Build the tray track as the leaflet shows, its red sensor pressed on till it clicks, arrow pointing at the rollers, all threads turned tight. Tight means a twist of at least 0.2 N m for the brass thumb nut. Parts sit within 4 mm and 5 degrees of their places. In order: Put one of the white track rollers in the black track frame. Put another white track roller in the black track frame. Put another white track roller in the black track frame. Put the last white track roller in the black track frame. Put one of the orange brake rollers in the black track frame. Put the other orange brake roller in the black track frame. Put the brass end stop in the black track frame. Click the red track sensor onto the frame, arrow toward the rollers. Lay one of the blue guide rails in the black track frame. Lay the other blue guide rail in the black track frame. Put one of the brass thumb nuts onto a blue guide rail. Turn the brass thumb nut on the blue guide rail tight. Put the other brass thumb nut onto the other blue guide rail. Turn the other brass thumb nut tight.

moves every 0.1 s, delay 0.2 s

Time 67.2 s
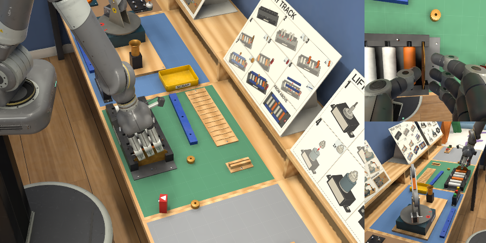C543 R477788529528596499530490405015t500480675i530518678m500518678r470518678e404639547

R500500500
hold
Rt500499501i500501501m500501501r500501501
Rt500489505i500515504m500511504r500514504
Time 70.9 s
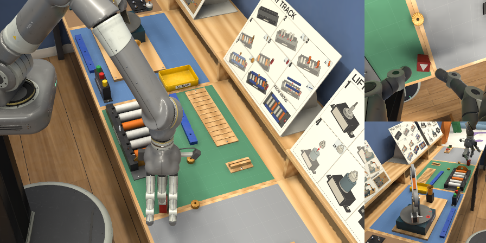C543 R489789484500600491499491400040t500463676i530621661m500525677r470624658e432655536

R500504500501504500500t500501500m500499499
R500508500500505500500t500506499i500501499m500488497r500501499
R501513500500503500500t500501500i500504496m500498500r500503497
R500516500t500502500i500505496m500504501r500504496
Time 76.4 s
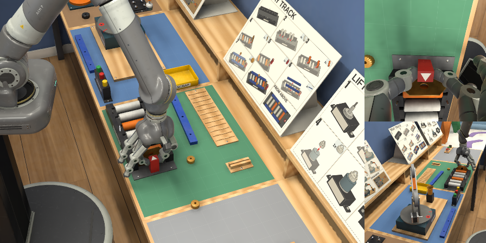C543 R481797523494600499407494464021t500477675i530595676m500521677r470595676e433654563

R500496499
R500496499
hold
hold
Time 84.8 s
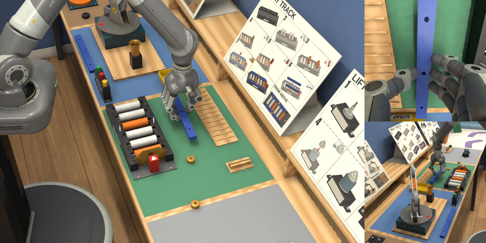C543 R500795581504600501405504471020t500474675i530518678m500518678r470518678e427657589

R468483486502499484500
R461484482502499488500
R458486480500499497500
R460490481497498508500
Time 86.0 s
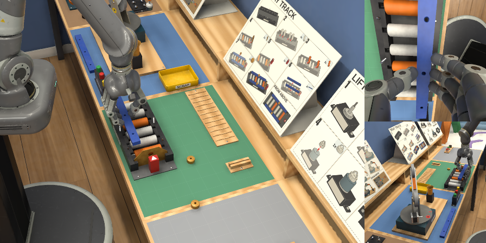C543 R454786559497600499406497465020t500475675i530518678m500518678r470518678e397638568

hold
hold
hold
R499507500499500501500
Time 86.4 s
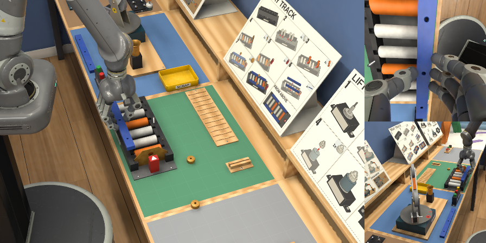C543 R452787559496600499406496465020t500475675i530518678m500518678r470518678e397638568

R498514500499499502500
R499516500
R500515500
R499513500
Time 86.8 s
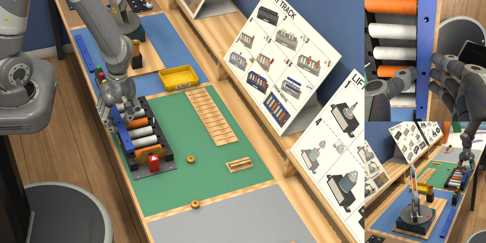C543 R452792559494600498407494464020t500475675i530518678m500518678r470518678e403640572

R500510500
R500505500
R499502500
hold
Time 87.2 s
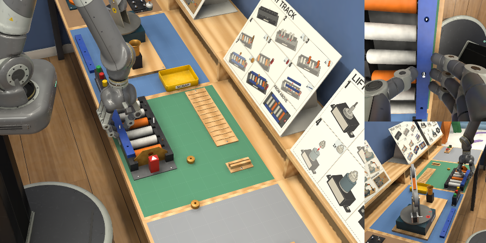C543 R452796559494600498407494465020t500475675i530518678m500518678r470518678e407642575

hold
Rt500511497i500494498m500494498r500494498
Rt500500499i500499500m500499500r500499500
Rt500498500i500501500m500502500r500501500
Rt500498500i500503500m500503500r500503500
Rt500497500i500504500m500504500r500504500
Rt500494500i500511500m500510500r500511500
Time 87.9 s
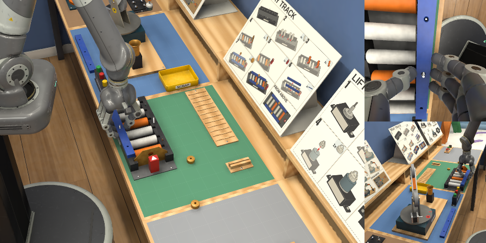C543 R451797559494600498407494465025t500472675i530520678m500520678r470519678e407642575

Rt500492500i500509500
Rt500496501r500507500
Rt500500501
Rt500503501
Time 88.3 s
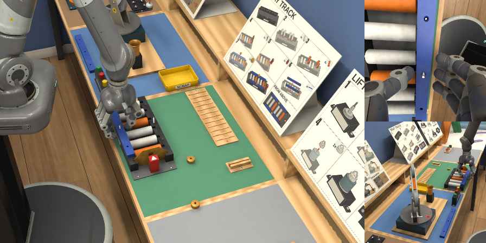C543 R451797559494600498407494465038t500466675i530528678m500528678r470528678e407642575

R501493500
R501481500
R505476508501492500500
R515480521502477499500
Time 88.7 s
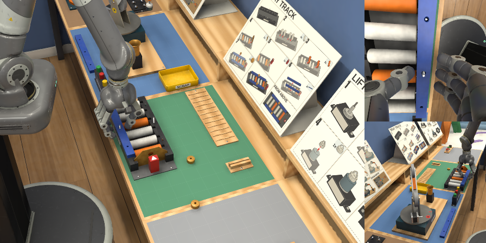C543 R452793559495600498407494464038t500468676i530530678m500530678r470529678e403641573

R520486532502464498500
R514490538502457497500
R507492538502455495500
R502493536502455494500
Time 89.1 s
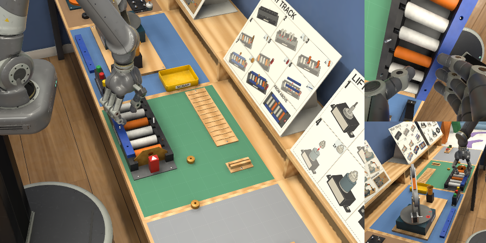C543 R458786571498600499434498425038t500469676i530530678m500530678r470529678e398639571

R500495535502455494500
R498497533501455495500
R496498531500455495500
R495498530500454496500
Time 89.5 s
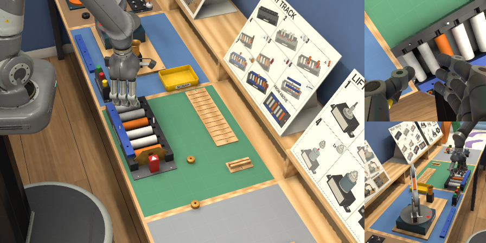C543 R459784587506600502499502400038t500469676i530530678m500530678r470529678e395638569

R495499529499454496500
R495499529499454495500
R494499528499455495500
R493499526498455495500
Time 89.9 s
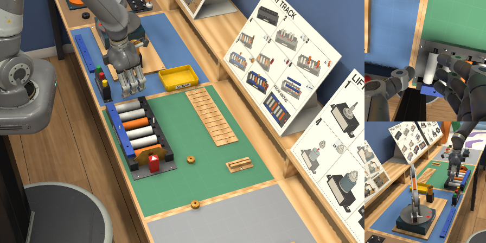C543 R457783598510599505557499418038t500469676i530530678m500530678r470529678e394637569

R492500526498455494500
R491501526498456494500
R491501525497456494500
R492500525497456493500
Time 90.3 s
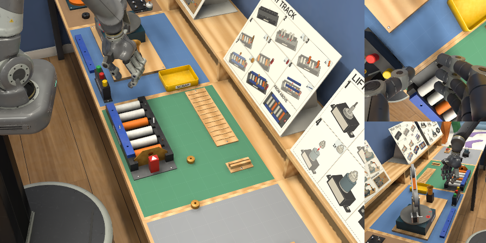C543 R453783612514599511598489482038t500469676i530530678m500530678r470529678e393638570

R491500525497457493500
R490501524497457492500
R490502524497457492500
R489502523497457492500
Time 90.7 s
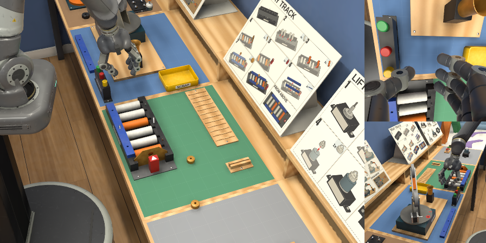C543 R449784623516598515585479547038t500469676i530530678m500530678r470529678e394638571

R489502523498458491500
R489502522498459490500
R488502522497459489500
R487502522497460489500
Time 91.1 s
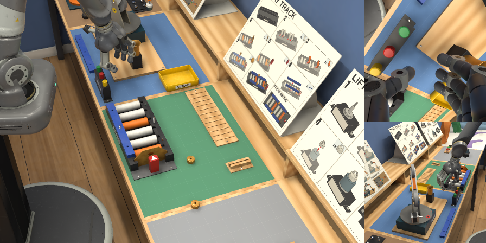C543 R445784632518596521543473586038t500469676i530530678m500530678r470529678e395638572

R487503522497461489500
R487504521497462488500
R486504522496462488500
R484503522495462489500
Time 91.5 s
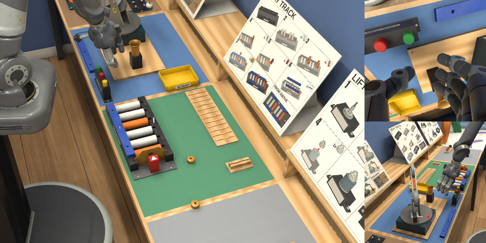C543 R440786642519594527480477595038t500469676i530530678m500530678r470529678e397639575

R484504522493461491500
R484504523492461492500
R483505523490462495500
R482505522488464498500
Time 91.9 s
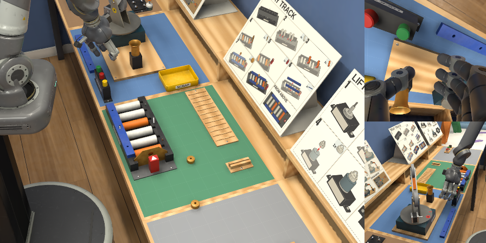C543 R432788653516594529422494562038t500469676i530530678m500530678r470529678e401642580

R482506522486465500500
R480507521486465502500
R477508520486465504500e529524524
R473510518486466505500
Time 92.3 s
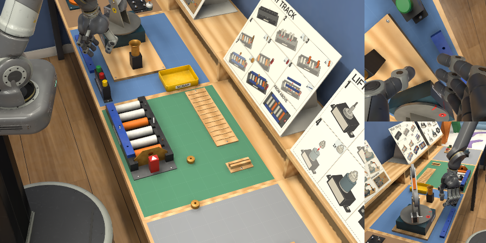C543 R423790663505599515401503512038t500469676i530530678m500530678r470529678e414649586

R472514513489470505500
R477517506494478503500
R485514501498487502500
R493506500500495501500
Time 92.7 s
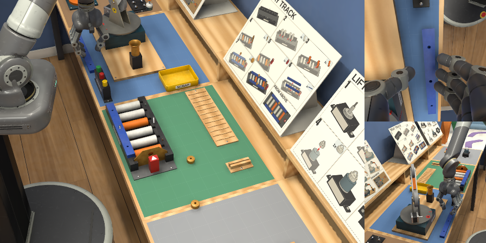C543 R412796668495600498405495468038t500469676i530530678m500530678r470529678e423659598

hold
hold
R501509499
R501518500501500499500
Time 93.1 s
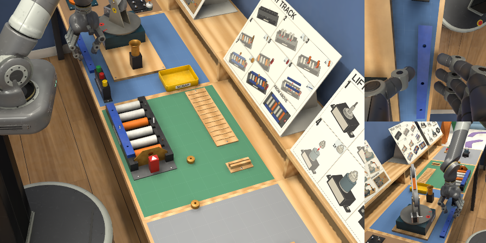C543 R410798668495600498407494464038t500469676i530530678m500530678r470529678e423660599

R500520500
R500515500
R500508499
Rt500498500
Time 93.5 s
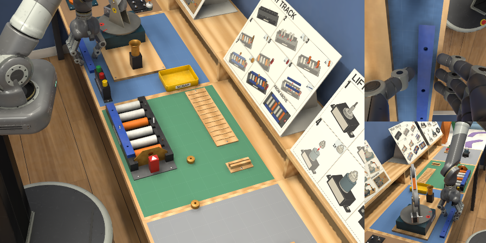C543 R410805668496600499407495464037t500470676i530530678m500530678r470529678e424664602

hold
hold
Rt500503501i500495500m500495500r500495500
hold
Ri500495500m500495500r500495500
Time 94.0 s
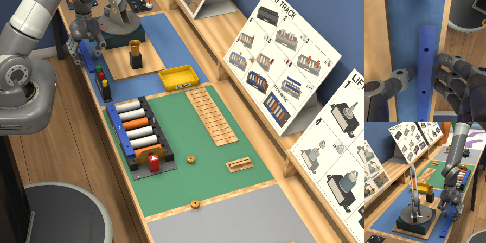C543 R410805668496600499407496464037t500470675i530530678m500530678r470529678e424663603

R499504499t500504500i500495500m500495500r500495500
Rt500505500i500495500m500495500r500495500
Ri500495500m500495500r500495500
Ri500495500m500495500r500494500
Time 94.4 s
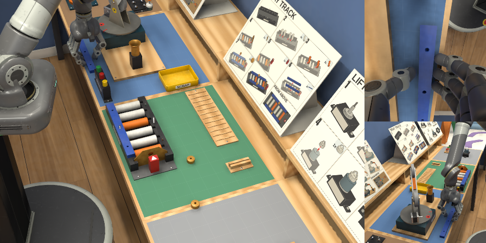C543 R411805668497600499407497464029t500472676i530523678m500523678r470523678e424663603

Rt500505500i500495500m500495500r500494500
Rt500501500i500494500m500495500r500499500
Rt500504499i500498499m500498499r500497499
Rt500513495i500495497m500495497r500493497
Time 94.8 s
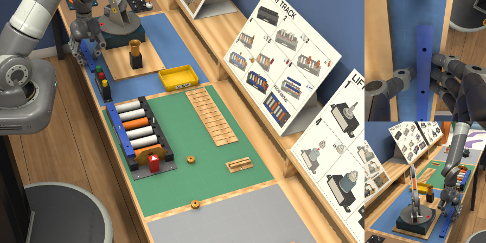C543 R411805668497600499407497464023t500472676i530518679m500518679r470519679e424663603

Rt500522492i500491496m500491496r500489496
R498503498t500525491i500489496m500490496r500488496
R498500498t500523491
R499493498499502501500m500489496
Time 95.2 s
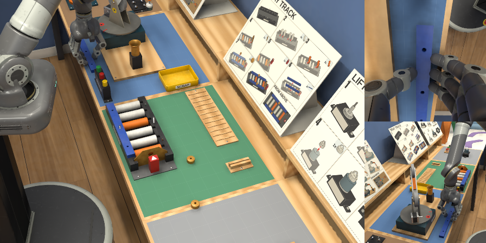C543 R411805668497600499407497464021t500474675i530517678m500518677r470518678e424663603

R500483498500504501500r500488495
R502472495504509499500
R504464491510515496500
R506462487515519495500
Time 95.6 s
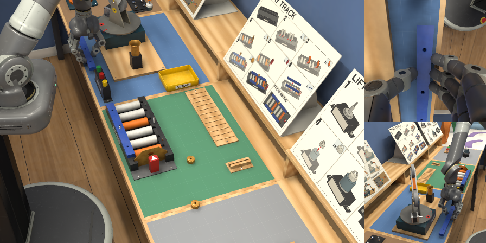C543 R411798667497600501404497471020t500474675i530518678m500518678r470518678e421658597

R507466484517520495500
R511469480517523496500
R516469475515528499500
R521470469512533503500
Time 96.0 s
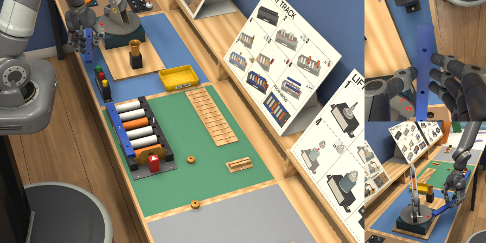C543 R415783661509596525400508503020t500474675i530518678m500518678r470518678e403642579

R526475464507537507500
R529481462502539510500
R529487463500539511500
R530492463500540511500
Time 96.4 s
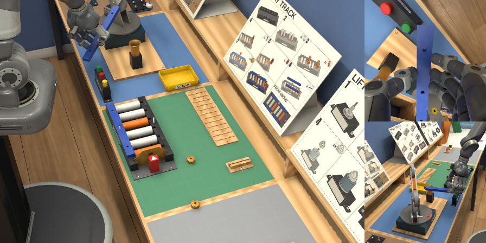C543 R426772646516594529417497556020t500474675i530518678m500518678r470518678e384635564

R530496461500541511500
R531499460500542510500
R531502460500543509500
R531505460501544508500
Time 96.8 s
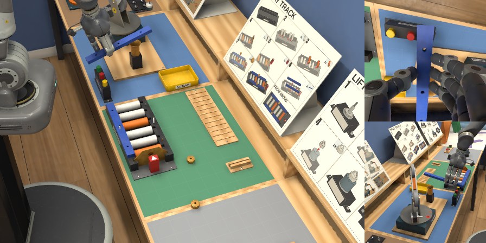C543 R439770629516597520467486593020t500474675i530518678m500518678r470518678e380635561

R532507459502544506500
R532509458502543505500
R531512457502541505500
R532514458501539505500
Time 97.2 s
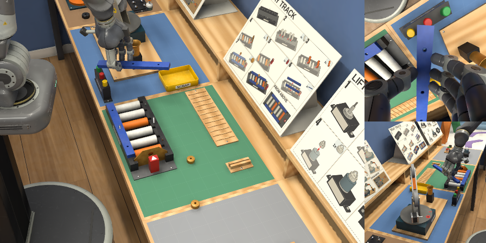C543 R453772610516598513534482592020t500474675i530518678m500518678r470518678e385635560

R532515458500537506500
R532517459498534508500
R532519460497530509500
R528520465497523508500
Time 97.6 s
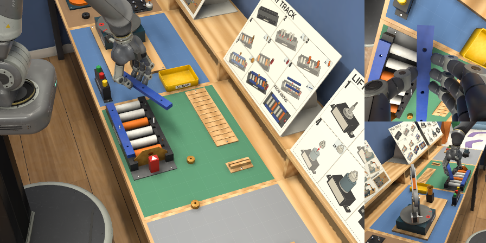C543 R466779592511599506580488558020t500474675i530518678m500518678r470518678e399638557

R520520474498515504500
R511515485499508501500
R504507494499503500500
hold
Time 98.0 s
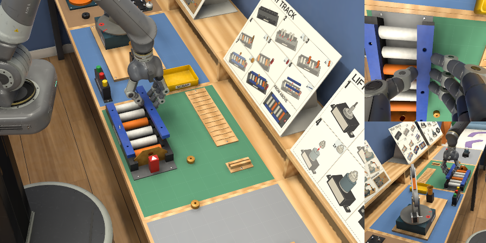C543 R475787580503600502593496536020t500474675i530518678m500518678r470518678e414643555

hold
R501506502500500499500
R502512503500500498500
R502515502
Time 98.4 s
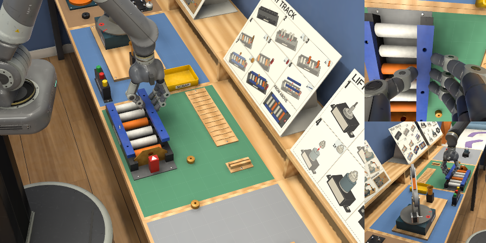C543 R476788580504600501594496535020t500474675i530518678m500518678r470518678e414643556

R501514501
R500512500
R500510500
R500506500
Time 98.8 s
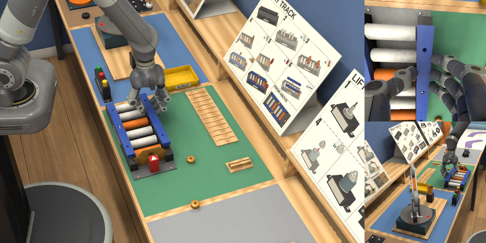C543 R476794581505600501594495535020t500474675i530518678m500518678r470518678e419645557

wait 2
Rt500511497i500494498m500494498r500494498
Rt500499500i500499500m500499500r500499500
Rt500498500i500501500m500501500r500501500
Rt500497500i500503500m500503500r500503500
Rt500497500i500504500m500504500r500504500
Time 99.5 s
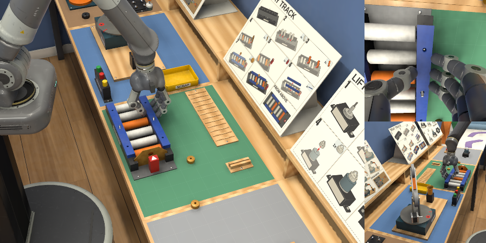C543 R476796581505600501594495535023t500472675i530519678m500519678r470519678e421646557

Rt500494500i500511500m500510500r500510500
Ri500509500
Rt500498500
Rt500501500
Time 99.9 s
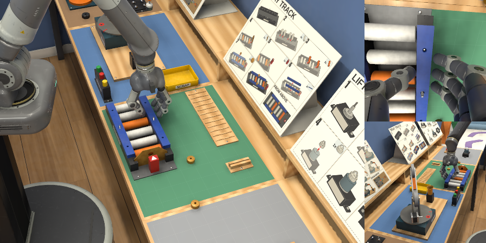C543 R476796581505600501594495535036t500468675i530527678m500526678r470526678e421646557

hold
R500495500
R500485500
R499478500
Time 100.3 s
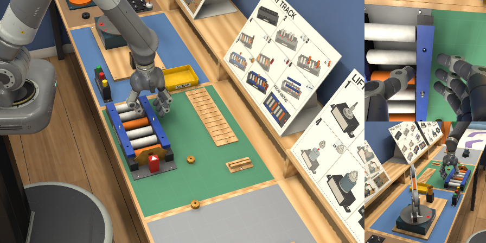C543 R476796581505600501594495535038t500468675i530529678m500529678r470529678e420646557

R499476500
R500482500
R501492500
hold
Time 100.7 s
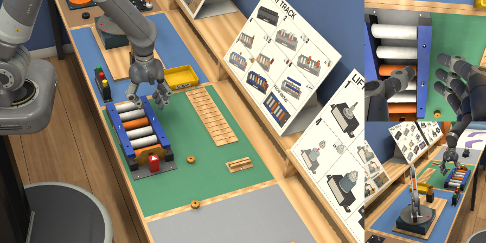C543 R476786581506600501594494535038t500468675i530529678m500529678r470529678e413642556

hold
hold
Rt500497502i500505501m500503501r500505501
Rt500483506i500520504m500518505r500520504
Rt500460506i500558500m500538505r500558500
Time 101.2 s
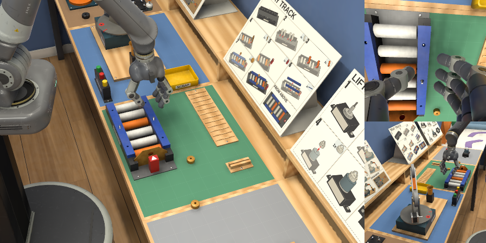C543 R476786581505600501594495535038t500468675i530529678m500529678r470529678e413642556

Rt500446500i500575489m500553500r500575489
Rt500453496i500568480r500568480
Rt500471494i500544478m500528494r500544478
Rt500486495i500522485
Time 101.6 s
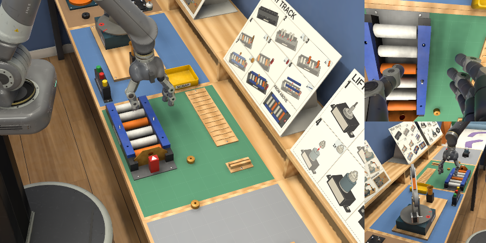C543 R476786581505600501594495535120t500429682i530591678m500572683r470591678e413642556

Rt500493497i500511491m500506498r500511491
Rt500496498
B496500500
Rr500503497 B484500500
